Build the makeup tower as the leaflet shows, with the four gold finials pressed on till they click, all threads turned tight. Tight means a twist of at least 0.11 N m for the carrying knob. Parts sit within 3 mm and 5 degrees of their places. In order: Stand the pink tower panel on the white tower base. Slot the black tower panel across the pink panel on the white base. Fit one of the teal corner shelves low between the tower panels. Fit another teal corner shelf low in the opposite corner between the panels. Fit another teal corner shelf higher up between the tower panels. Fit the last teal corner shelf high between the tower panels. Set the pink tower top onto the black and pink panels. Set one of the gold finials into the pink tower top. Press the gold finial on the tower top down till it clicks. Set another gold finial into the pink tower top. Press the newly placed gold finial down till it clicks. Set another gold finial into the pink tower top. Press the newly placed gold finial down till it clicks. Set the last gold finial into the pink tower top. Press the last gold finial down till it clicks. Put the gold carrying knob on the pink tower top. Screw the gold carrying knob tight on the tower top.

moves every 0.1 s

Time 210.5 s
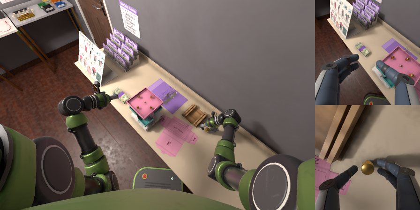C560 R593733337500600500599500488045t500468646i512530647m488531647e570652264 L437652357499571571600500501039t500529646i512472647m488472647e450655249

Rt500505500i500495500m500495500
Rt500505500i500495500m500495500
Rt500505500i500495500m500495500
Rt500505500i500495500m500495500
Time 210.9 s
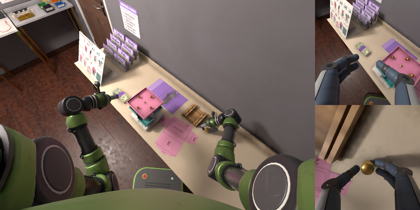C560 R593733337500600500599500488034t500474646i512525647m488526647e570652264 L437652357499571571600500501039t500529646i512472647m488472647e450655249

Rt500505500i500495500m500495500
Rt500505500i500495500m500495500
Rt500505500i500495500m500495500
Rt500503500i500495500m500495500
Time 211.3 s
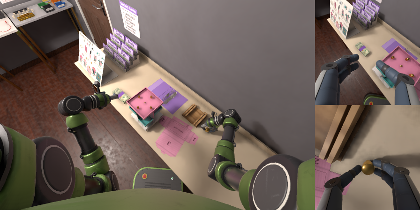C560 R593733337500600500599500488024t500479646i512520647m488520647e570652264 L437652357499571571600500501039t500529646i512472647m488472647e450655249

Rt500501500i500499500m500499500
Rt500506498i500496499m500497499
Rt500511495i500493497m500493497
Rt500515494i500489496m500490496
